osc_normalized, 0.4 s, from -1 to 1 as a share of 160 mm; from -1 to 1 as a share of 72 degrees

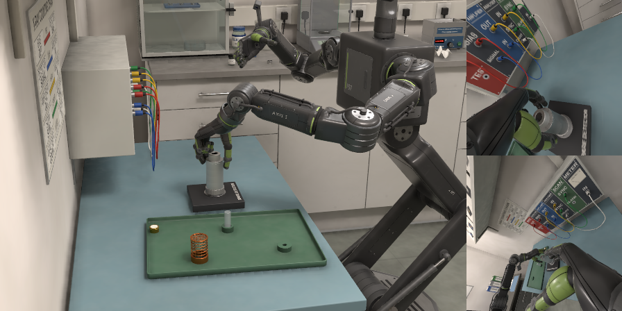R 354 -202 1145, -1 100 -6, 96 -1 -27, 96, tips 15 -12 123, 21 106 124, 4 106 125, -13 107 122, -28 104 102. L 585 131 916, 1 1 -100, -58 81 1, 58, tips 15 -10 125, 24 -84 125, 7 -83 126, -10 -40 61, -22 -39 56. Base. Camera 987 1615 1519, -27 -89 -36, -96 29 0

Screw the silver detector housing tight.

[0.000, -0.001, 0.000, 0.000, 0.000, 0.000, -1.00, 0.000, 0.000, 0.000, 0.000, 0.000, 0.000, 0.000, 0.000, 0.000, 0.000, 0.000, 0.000, 0.000, 0.000, 0.000, 0.013, -0.012, -0.002, -0.001, -0.002, 0.548, -0.18, -0.001, -0.006, 0.000, 0.000, 0.000, 0.000, 0.000, 0.000, 0.000, 0.001, 0.001, 0.012, -0.002, 0.000, 0.006, 0.000, 0.000, 0.000]
